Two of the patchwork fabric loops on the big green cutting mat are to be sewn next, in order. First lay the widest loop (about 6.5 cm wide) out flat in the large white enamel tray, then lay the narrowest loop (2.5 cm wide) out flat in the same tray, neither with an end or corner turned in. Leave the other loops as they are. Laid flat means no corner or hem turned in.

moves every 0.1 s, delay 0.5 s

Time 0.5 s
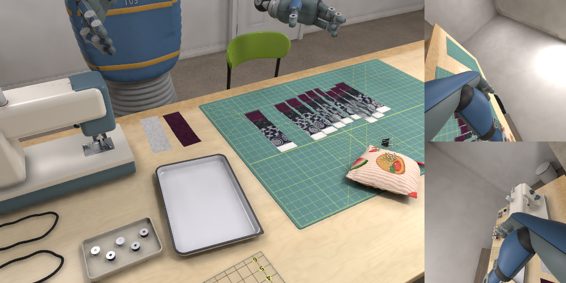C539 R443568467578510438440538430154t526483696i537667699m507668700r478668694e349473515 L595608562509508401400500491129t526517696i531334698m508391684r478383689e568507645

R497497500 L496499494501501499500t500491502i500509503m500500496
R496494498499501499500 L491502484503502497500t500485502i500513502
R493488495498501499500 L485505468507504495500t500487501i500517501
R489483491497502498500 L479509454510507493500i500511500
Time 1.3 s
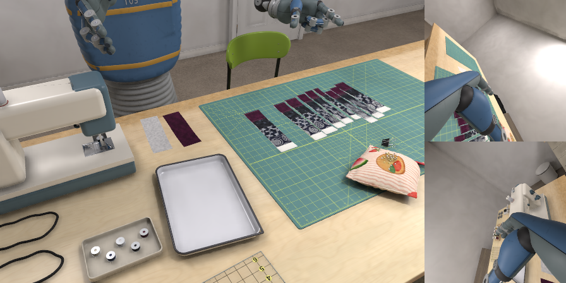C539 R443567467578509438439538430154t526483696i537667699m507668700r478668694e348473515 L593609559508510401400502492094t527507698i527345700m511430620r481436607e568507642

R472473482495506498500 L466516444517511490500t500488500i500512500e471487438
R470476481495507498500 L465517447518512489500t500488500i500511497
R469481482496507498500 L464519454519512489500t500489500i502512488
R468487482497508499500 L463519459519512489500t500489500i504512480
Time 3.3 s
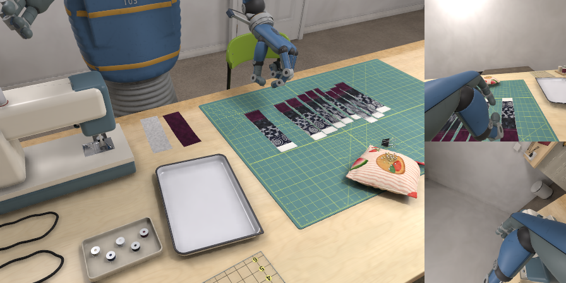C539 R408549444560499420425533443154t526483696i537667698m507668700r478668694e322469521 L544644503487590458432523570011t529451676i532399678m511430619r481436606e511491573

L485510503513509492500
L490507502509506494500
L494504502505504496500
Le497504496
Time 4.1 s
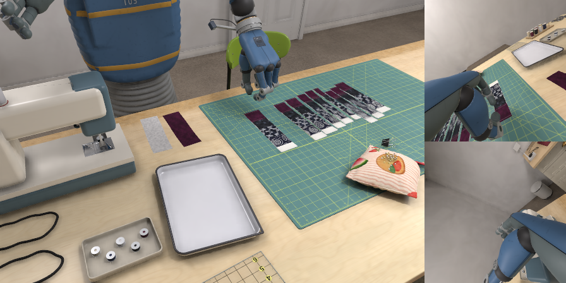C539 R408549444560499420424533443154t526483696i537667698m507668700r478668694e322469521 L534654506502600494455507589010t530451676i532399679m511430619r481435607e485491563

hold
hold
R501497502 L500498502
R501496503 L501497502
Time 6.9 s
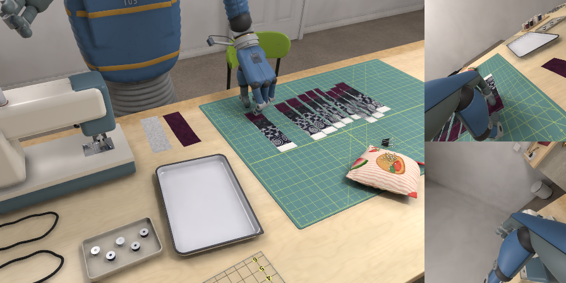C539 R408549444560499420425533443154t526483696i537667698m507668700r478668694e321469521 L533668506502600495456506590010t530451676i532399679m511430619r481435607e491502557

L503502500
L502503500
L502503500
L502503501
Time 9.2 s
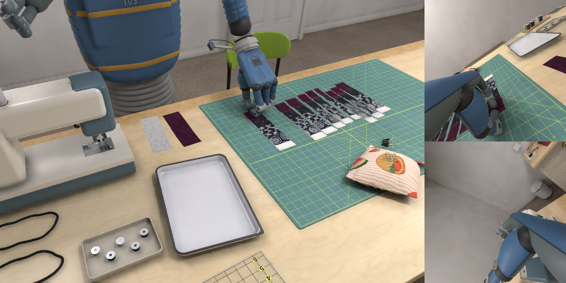C539 R408549444560499420425533443154t526483696i537667698m507668700r478668694e321469521 L535671505504600491456510589000t529444676i533410679m511430619r481435607e491506555

L500501501t500496500
Lt500496500i500502500
Lt500495500
L500501501
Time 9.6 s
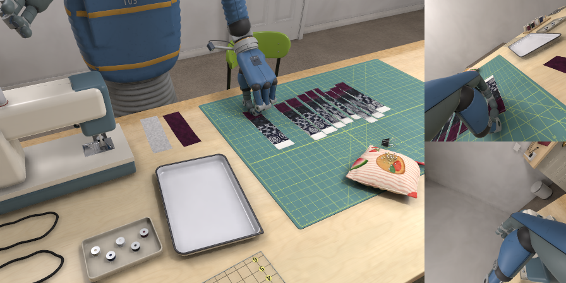C539 R408549444560499420425533443154t526483696i537667698m507668700r478668694e322469521 L535671505506599489456512589000t529438676i534417678m511430619r481435607e490507554

L500501501
Lt501494499
Lt501498499i500502499
Lt502495497i501505497m500500497r500500497
Lt502493496i501508496m500501495r500500495
Lt502492496m500501495r500500495
Lm500500495r500500495
L500497501m500500495r500500495
L501492500499500500500m500500495r500499495e507497503
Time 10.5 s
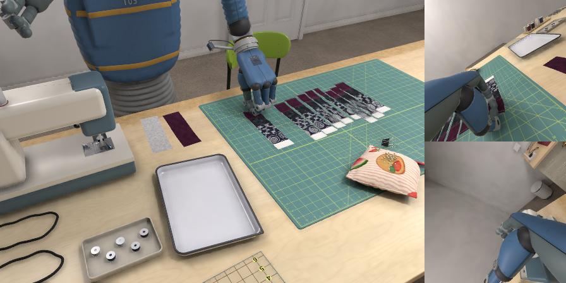C539 R408549444560499420425533443154t526483696i537667698m507668700r478668694e322469521 L535671505505599489456512589000t528436677i534416679m511430619r481435607e490506555

L503482496497500499500m500500495r500499496e513488510
L505469491495500498500m500500495r500499496e512480514
L508457484492500496500m500500495r500499496e505477515
L511450478490500495500m500499496r500499497e498477513
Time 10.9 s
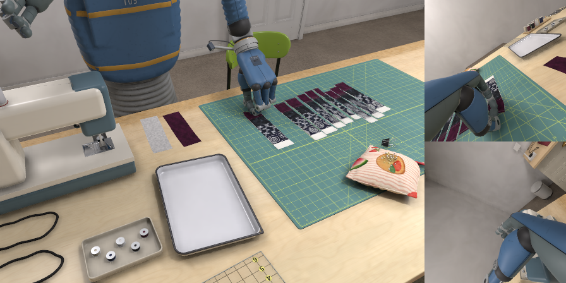C539 R408549444560499420425533443154t526483696i537667698m507668700r478668694e322469521 L535671505505599489456512589000t528436676i534416679m511431613r482435600e490507554

L513448474487500494500m500499497r500498498e494482510
L515448471486501494500t502495498i501503498m500498500r500498500e493486507
L515448469485501493500m500499502r500499501e498489507
L516447469484500493500t501496498i500502498m500499500r500499500e511488512
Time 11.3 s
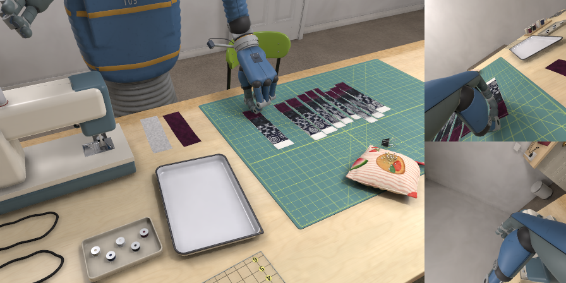C539 R408549444560499420425533443154t526483696i537667698m507668700r478668694e321469521 L536665503507599486456516588000t528436676i534416679m511430606r481434594e492501558

L516446469484500493500t501498499i500501499m500501502r500501502e514488512
L515446471484500493500m500501504r500502504e510490510
L514444474485500493500i501501499m500501505r500502505
L511442479486500493500t501499499
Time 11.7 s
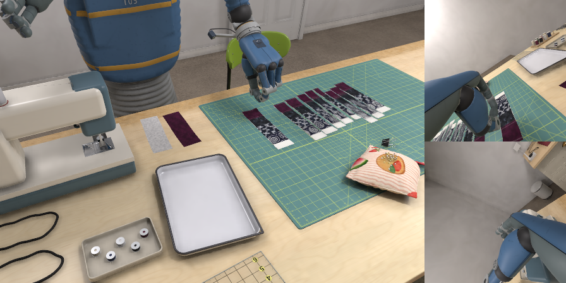C539 R408549444560499420425533443154t526483696i537667698m507668700r478668694e322469521 L541648494514595472458531585000t529436676i534416679m511429603r481432592e489494562

L509439484487500494500m500500502
L507437487487500494500
L506445490489500495500
L505459492492500496500
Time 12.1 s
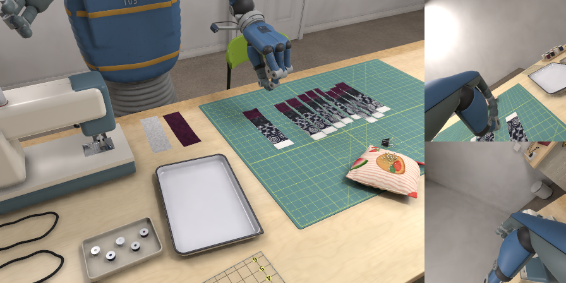C539 R408549444560499420425533443154t526483696i537667698m507668700r478668694e321469521 L545632484521589458461546579000t528436676i533415679m511429606r481433594e492490565

L503475495495500498500
hold
L501494500
hold
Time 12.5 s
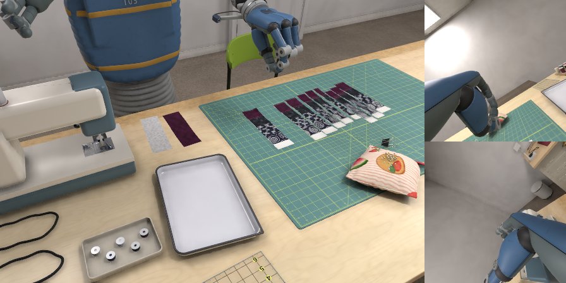C539 R408549444560499420425533443154t526483696i537667698m507668700r478668694e322469521 L549613476527580446465560571000t529436676i534414678m511430609r481434597e489484570

hold
hold
L499508504502500501500t501499499i500500499m500500501r500500501
L497519508505500502500t500504500i499496500m500500503r500501503
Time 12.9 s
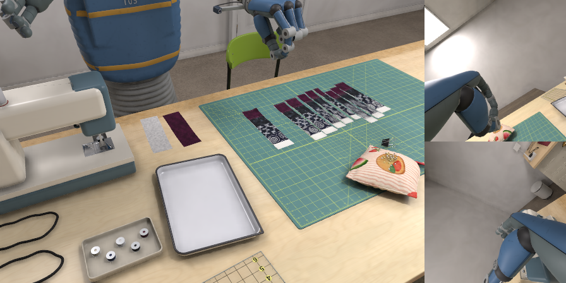C539 R408549444560499420425533443154t526483696i537667698m507668700r478668694e322469521 L550602474530575441467566567000t529436676i534415678m511430609r481434597e488480573

L493534513509500504500t500512501i498488500m500501507r500502507
L491544518511500506500t500515501i498484501m499500508r500501508
L489550522514500507500m499501505
L488552524515501507500t501505499m500500503e508514490
L487552526516501507500i499499500r500500501e507513490
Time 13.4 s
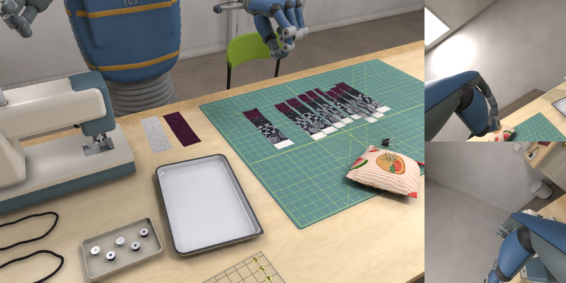C539 R408549444560499420425533443154t526483696i537667698m507668700r478668694e322469521 L550604474529576442466565568000t529437676i534413678m511430611r481434598e488480573

L486550528516500508500e507513491
L485549531517500508500t500499500
L484547532517500508500
L483545534517500508500
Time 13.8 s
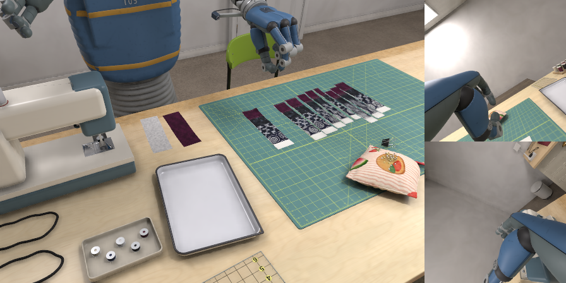C539 R408549444560499420425533443154t526483696i537667698m507668700r478668694e321469521 L546620481523585453462552577012t529452676i532397679m511431618r481435606e490484570

L482543535517500508500
L483540534516500508500
L485534531514500507500
L489525523511500506500
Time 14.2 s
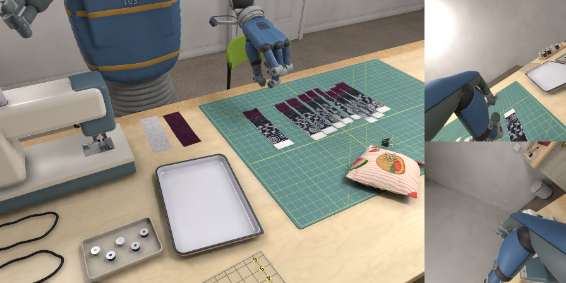C539 R408549444560499420425533443154t526483696i537667698m507668700r478668694e321469521 L541638491515594470459534585012t530451676i531397679m511430619r481435607e492487568

L493517517508500504500
L496508509
hold
L499499502
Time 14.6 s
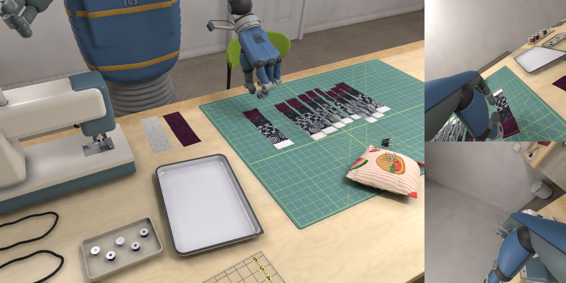C539 R408549444560499420425533443154t526483696i537667698m507668700r478668694e321469521 L536651502507599486457516589011t530451676i531397679m511430619r481435607e494489567

hold
hold
L500517502
L500533502499501500500
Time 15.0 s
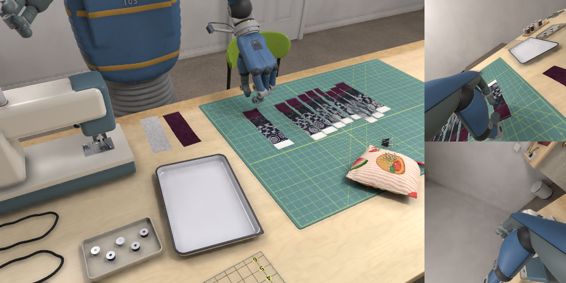C539 R408549444560499420425533443154t526483696i537667698m507668700r478668694e321469521 L533657507503600495456506590011t530451676i531397679m511430619r481435607e497490567

L500540503
L501531502
L501516502
hold
hold
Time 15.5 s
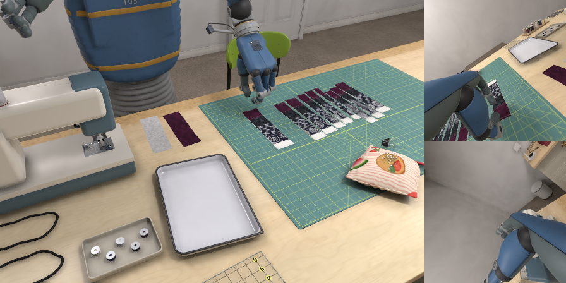C539 R408549444560499420425533443154t526483696i537667698m507668700r478668694e322469521 L533661507503600495457506590011t530451676i531397679m511430619r481435607e498494565

hold
hold
hold
hold
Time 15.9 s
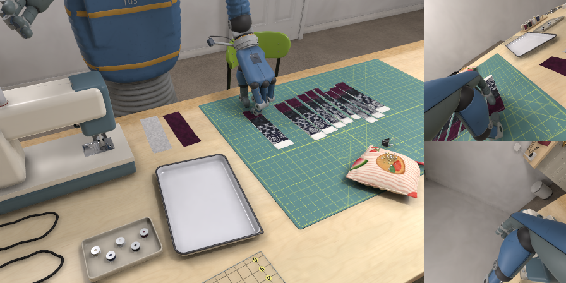C539 R408549444560499420425533443154t526483696i537667698m507668700r478668694e321469521 L533670508503600494457507590011t530451676i531397679m511430619r481435607e501501561

L500501501500499500500
L500502501
L500503500
L500502500
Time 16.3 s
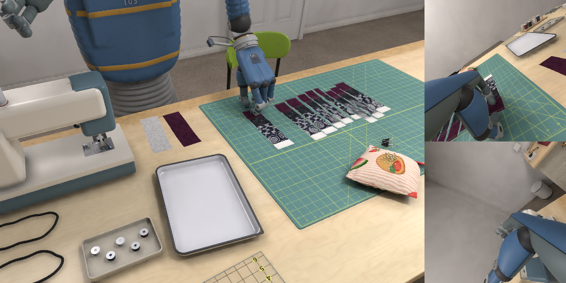C539 R408549444560499420425533443154t526483696i537667698m507668700r478668694e322469521 L533670508503600494457507590011t530451676i531397679m511430619r481435607e500501560

L500502500
L500502501
L500499501i500501500
Lt500499501
Li500502500
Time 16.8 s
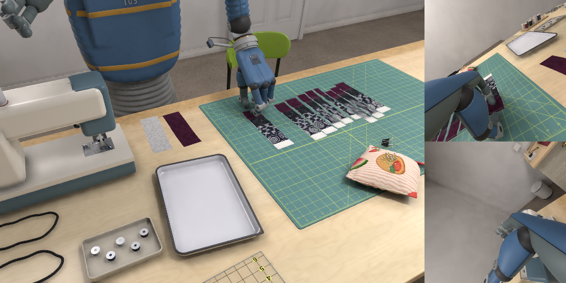C539 R408549444560499420425533443154t526483696i537667698m507668700r478668694e322469521 L533671508503600494456506590011t530451676i531397679m511430619r481435607e500502560

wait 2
L500499501
Li500501500
L500499501499500499500t500496500i501505500
L500499502498500499500
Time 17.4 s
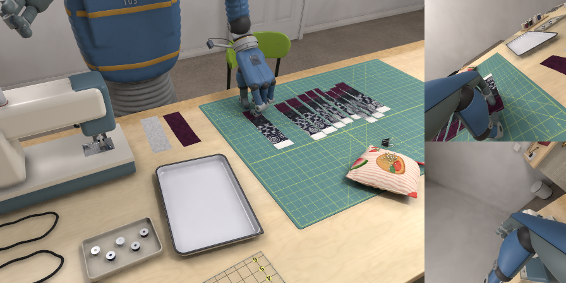C539 R408549444560499420425533443154t526483696i537667698m507668700r478668694e322469521 L533671508503600494456506590009t530450676i532399679m511430619r481435607e500502560

L500499502497500498500t500496500i501505500
Lt500497500i500505500
L500500501497500499500i500505500
L500500501498500499500t500497500i500505500
L500500501498500499500t500497500i501505500
L500501501498500499500t500496500i501505500
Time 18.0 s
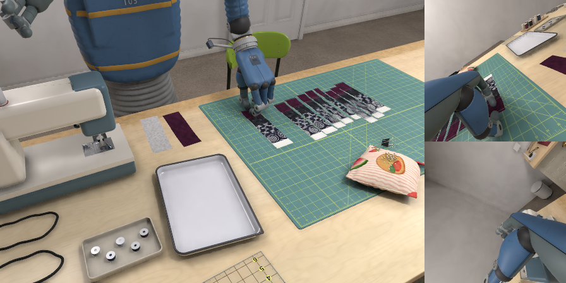C539 R408549444560499420425533443154t526483696i537667698m507668700r478668694e322469521 L533671508504600493456508590003t530446676i533404679m511430619r481435607e500503559

L500501502498500499500t500496500i501505500
L500502502498500499500t500496500i500505499
Lt500496500i500505499
L499501501t500496500
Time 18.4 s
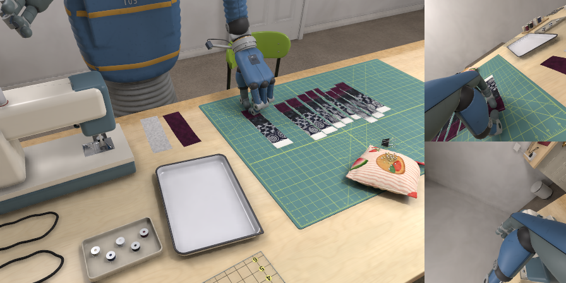C539 R408549444560499420425533443154t526483696i537667698m507668700r478668694e322469521 L533671507505599490456511589000t530443676i533410679m511430619r481435607e499504558

Lt500496500i500499500
Lt500499499i500502499
L500501500t501497498i501505498m500500497r500500496
Lt501495497i502508496m500501495r500500495
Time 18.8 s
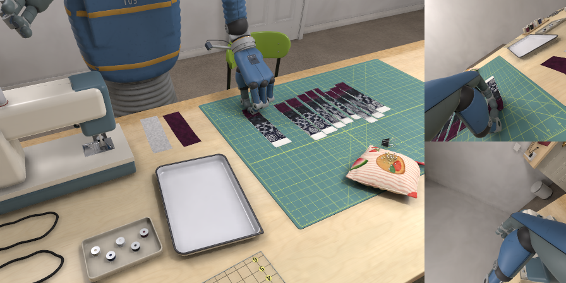C539 R408549444560499420425533443154t526483696i537667698m507668700r478668694e322469521 L533671507506599488456514589000t530439676i534416678m511430619r481435607e499505558

Lm500501495r500500495
Lt501494498i501507497m500500495r500500495
Lm500500495r500500495
Lm500500495r500499496
Lm500500495r500499496
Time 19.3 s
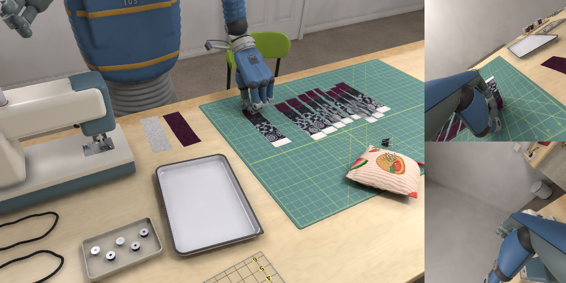C539 R408549444560499420425533443154t526483696i537667698m507668700r478668694e322469521 L533671507506599488456514589000t530438676i534416678m511430616r481435603e499505558

Lm500500495r500499496
Lm500500495r500499496
Lm500499496r500499497
Lm500498497r500498497
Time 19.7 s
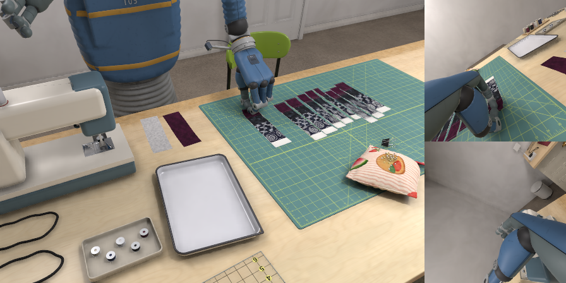C539 R408549444560499420425533443154t526483696i537667698m507668700r478668694e322469521 L533671507506599488456514589000t530438676i534417678m511431610r481435597e499505558

L500499501m500498498
L501494500499500500500
L502486497498500499500r500499500
L504472493497500499500t501493497
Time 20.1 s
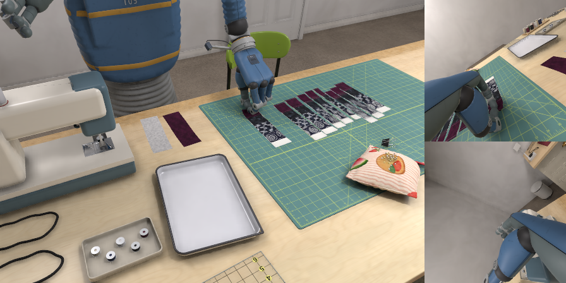C539 R408549444560499420425533443154t526483696i537667698m507668700r478668694e322469521 L533671507506599488456514589000t530438676i534417678m511431604r481433592e499505558

L507460487495500498500
L510451480491500496500
L512448475488500495500
L514448472486500493500
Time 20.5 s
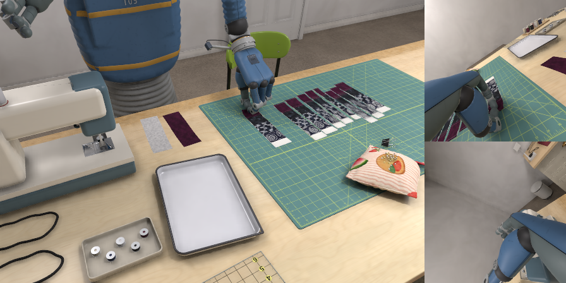C539 R408549444560499420425533443154t526483696i537667698m507668700r478668694e322469521 L533670507507599487456515589000t530438676i534417679m511428601r481431590e499504558

L515447470485500493500
L516448469485500493500
L516447469484500493500
L515446470484500493500
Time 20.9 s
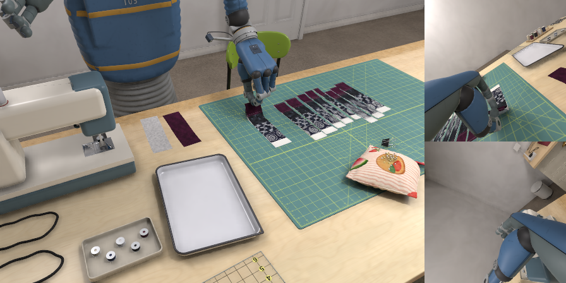C539 R408549444560499420425533443154t526483696i537667699m507668700r478668694e322469521 L536656500511597479457524587000t530438676i534417679m511428601r481431590e496496563

L514444473485500493500e493492504
L511442478486500493500
L509440482487500494500
L507439486487500494500
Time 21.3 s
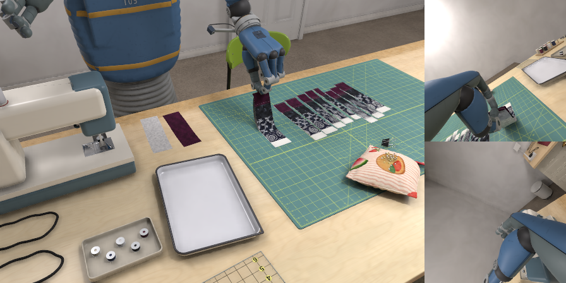C539 R408549444560499420425533443154t526483696i537667698m507668700r478668694e322469521 L541640491517592465459539583000t530438676i534417679m511428601r481431590e494491565

L507442489488500495500
L505455492491500496500
L504469495494500497500
L502484497
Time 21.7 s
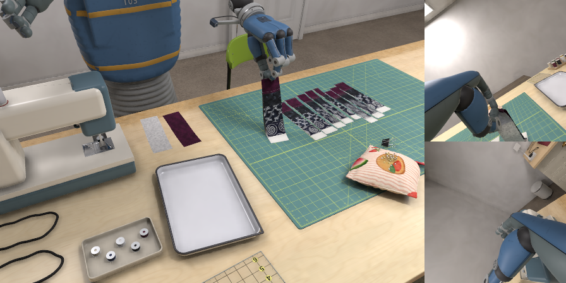C539 R408549444560499420425533443154t526483696i537667698m507668700r478668694e322469521 L546622481524584451463555575000t530438676i534417679m511428601r481431590e491487568

hold
hold
hold
L500498502499500500500
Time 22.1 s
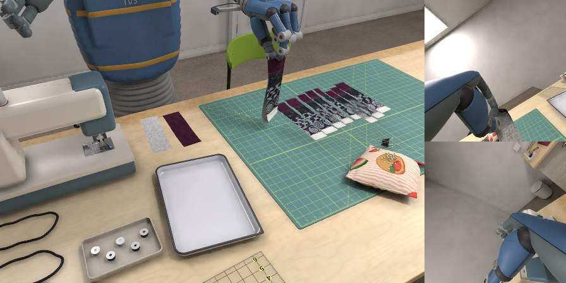C539 R408549444560499420425533443154t526483696i537667698m507668700r478668694e322469521 L548603476529575441467566568000t530438676i534417679m511428601r481431590e488479574

hold
hold
hold
hold
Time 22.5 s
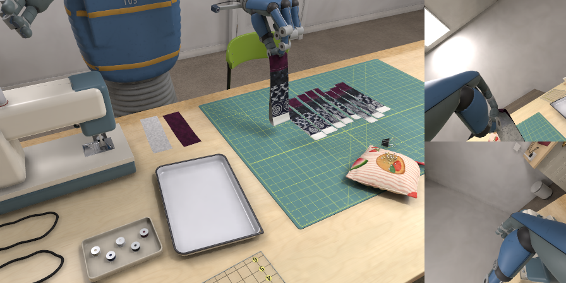C539 R408549444560499420425533443154t526483696i537667698m507668700r478668694e322469521 L548601476530574440467567567000t530438676i534417679m511428601r481431590e488479574

hold
hold
hold
hold
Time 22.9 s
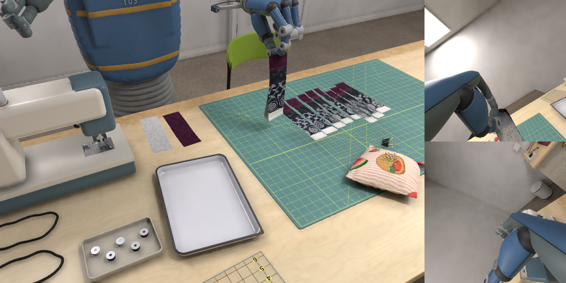C539 R408549444560499420425533443154t526483696i537667699m507668700r478668694e322469521 L548601476530574440467567566000t530438676i534417679m511428601r481431590e488479574

hold
hold
hold
hold
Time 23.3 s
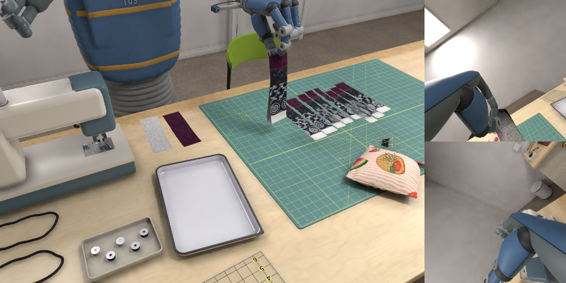C539 R408549444560499420425533443154t526483696i537667698m507668700r478668694e322469521 L548601476530574440467567566000t530438676i534417679m511428601r481431590e488479574

hold
hold
hold
hold
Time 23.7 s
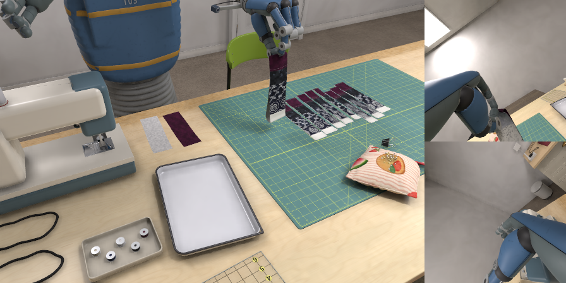C539 R408549444560499420425533443154t526483696i537667698m507668700r478668694e322469521 L548601476530574440467567566000t530438676i534417679m511428601r481431590e488479574

hold
hold
hold
hold
